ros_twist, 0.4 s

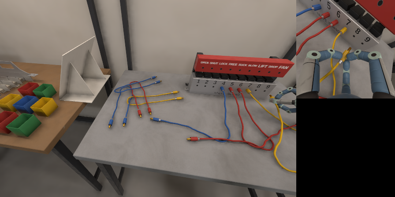R 596 -303 941, 76 31 -58, 32 -94 -8, 13, tips 0 -17 132, 10 6 131, -11 9 131. Base. Camera 92 222 1318, 75 11 -66, 14 -99 0

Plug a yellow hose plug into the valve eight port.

twist: {linear: {x: 0.095, y: 0.041, z: -0.056}, angular: {x: 0.13, y: -0.06, z: -0.05}}
gripper: {position: 0.000}
thumb: {thumb_x: 0.000, thumb_y: 0.000, thumb_z: 0.000}
index: {index_x: 0.000, index_y: 0.000, index_z: 0.000}
middle: {middle_x: 0.000, middle_y: 0.000, middle_z: 0.000}
cmd_vel: {linear: {x: 0.000, y: 0.000}, angular: {z: 0.000}}
